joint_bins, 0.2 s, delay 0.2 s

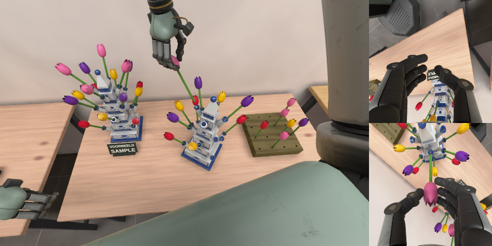R joints 135 7 -134 82 -75 48 27, 569 -138 516, -6 -15 -99, -54 84 -10, 25, tips 0 -22 145, 23 17 146, 0 21 147, -23 16 146. L joints 101 94 -113 131 -68 0 -9, 349 367 273, 10 -25 -96, 71 70 -11, 14, tips 0 16 145, 23 -15 146, 0 -15 147, -23 -15 147. Torso joints 856. Base. Head -19 55. Camera 123 -18 831, 53 -19 -82, -32 -95 0

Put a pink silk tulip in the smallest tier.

128 127 128 127 128 128 128 21 128 128 128 128 128 128 128 128 128 128 128 128 128 128 128 127 128 128 127 28 128 128 128 128 128 128 128 128 128 128 128 128 128 128 128 128 128 128
